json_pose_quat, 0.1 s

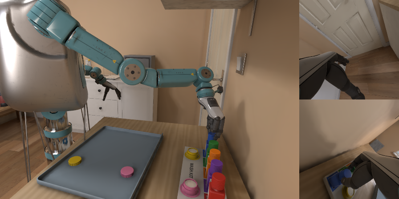R 558 -458 115, 0 0 -100, -23 -97 0, 13, tips 15 27 124, 16 66 125, 6 44 63. L 336 368 43, 0 0 -100, -100 0 0, 96, tips 15 12 123, 21 -106 124, 4 -106 125. Base. Camera 111 -915 419, 37 89 -28, 93 -38 2
{"right": {"position": [0.558, -0.458, 0.115], "rotation": [0.000, 0.993, -0.118, 0.002], "gripper": 0.013, "thumb": [0.015, 0.027, 0.124], "index": [0.016, 0.066, 0.125], "middle": [0.006, 0.044, 0.063]}, "left": {"position": [0.336, 0.368, 0.043], "rotation": [0.000, -0.707, 0.707, 0.000], "gripper": 0.096, "thumb": [0.015, 0.012, 0.123], "index": [0.021, -0.106, 0.124], "middle": [0.004, -0.106, 0.125]}, "base": [0.000, 0.000, 0.000]}

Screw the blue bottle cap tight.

{"right": {"position": [0.558, -0.457, 0.116], "rotation": [0.003, 0.991, -0.132, 0.000], "gripper": 0.000, "thumb": [0.018, 0.045, 0.119], "index": [0.017, 0.050, 0.120], "middle": [0.006, 0.045, 0.063]}, "left": {"position": [0.336, 0.368, 0.044]}}
